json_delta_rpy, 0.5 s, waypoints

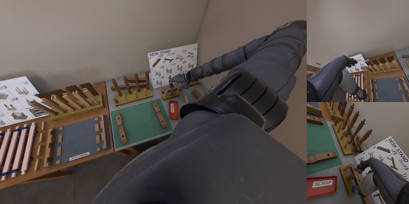R 348 -467 148, -5 -1 -100, 97 24 -5, 42, tips 15 18 124, 24 75 125, 7 75 125, -10 40 66, -21 39 59. L 562 218 616, 0 0 -100, -100 0 0, 96, tips 15 12 123, 21 -106 124, 4 -106 125, -13 -107 122, -28 -104 102. Base. Head -41 62. Camera 99 -42 800, 36 -31 -88, -65 -76 0

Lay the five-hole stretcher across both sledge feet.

{"right": {"position": {"x": 22.8, "y": -103.8, "z": -47.9}, "rotation": {"roll": -0.3, "pitch": -2.1, "yaw": -25.6}, "grip": 0.43, "thumb": {"thumb_x": 0.1, "thumb_y": -0.1, "thumb_z": 0.0}, "index": {"index_x": 0.0, "index_y": -0.1, "index_z": 0.5}, "middle": {"middle_x": 0.0, "middle_y": 0.0, "middle_z": 0.5}, "ring": {"ring_x": 0.0, "ring_y": 0.0, "ring_z": 0.1}, "little": {"little_x": 0.1, "little_y": 0.1, "little_z": 0.1}}, "left": {"position": {"x": 0.1, "y": 0.1, "z": -0.1}}, "head": {"pan": 0.1, "tilt": 0.0}}
